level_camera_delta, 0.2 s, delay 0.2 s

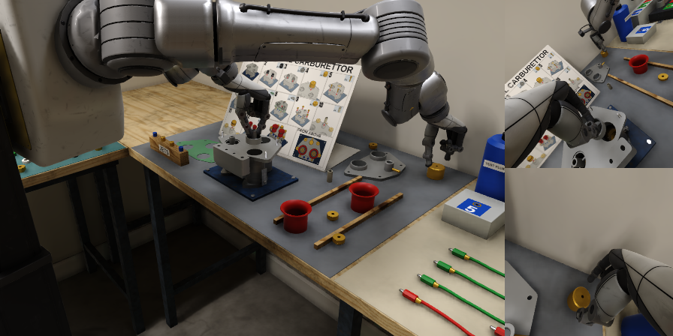R 476 482 1007, 0 100 0, 90 0 44, 35, tips 13 16 134, 17 86 136, 7 47 80, -11 44 71. L -3 386 985, -1 100 0, -90 0 -44, 1, tips 17 -39 134, 18 -62 135, 7 -49 68, -11 -47 60. Base. Camera 537, -1 45 89, 100 2 0

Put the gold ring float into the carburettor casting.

R499500501500500500499t500500500i500500500m500500499r500500500 L504515487500501500499t504472488i505528486r500500500 B500500500
